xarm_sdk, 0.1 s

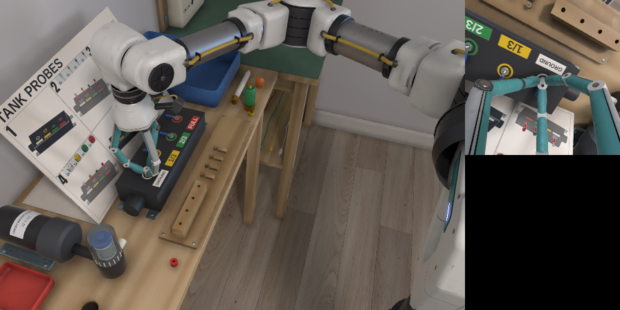R 614 -34 80, 0 0 -100, -8 100 0, 9, tips 0 -11 199, 9 5 199, -10 5 199. Base. Camera 204 397 741, 29 -61 -73, -90 -44 1
arm.set_servo_cartesian([614.3, -34.3, 79.8, 180.0, 0.2, -175.5])
arm.set_gripper_position(44)
arm.move_thumb(0.0, -10.8, 198.7)
arm.move_index(9.4, 5.2, 199.0)
arm.move_middle(-10.1, 4.9, 198.8)
base.move(0.0, 0.0, 0.0)

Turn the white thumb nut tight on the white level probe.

arm.set_servo_cartesian([614.8, -34.5, 80.6, 180.0, 0.1, -215.0])
arm.set_gripper_position(0)
arm.move_thumb(0.0, 2.1, 193.8)
arm.move_index(-8.2, -3.9, 191.1)
arm.move_middle(6.1, -4.2, 191.9)
base.move(-0.1, 0.0, 0.0)
